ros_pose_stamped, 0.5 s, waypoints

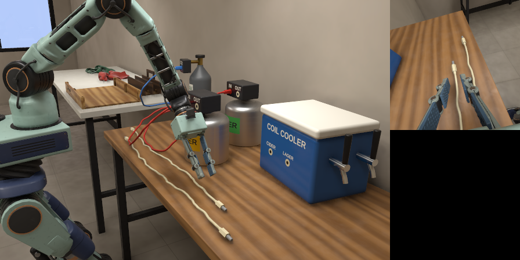R 405 -378 89, -9 -65 -76, -99 13 1, 30. Base. Camera -205 -1123 542, 58 75 -32, 79 -61 -1
pose: {position: {x: 0.4048, y: -0.3783, z: 0.0891}, orientation: {x: 0.621, y: -0.702, z: 0.228, w: 0.263}}
gripper: {position: 0.0298}
base: {forward: 0.0000, left: 0.0000, turn_left: 0.000}

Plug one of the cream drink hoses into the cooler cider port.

pose: {position: {x: 0.3986, y: -0.4417, z: 0.0382}, orientation: {x: 0.609, y: -0.716, z: 0.218, w: 0.262}}
base: {forward: 0.0001, left: 0.0000, turn_left: 0.000}
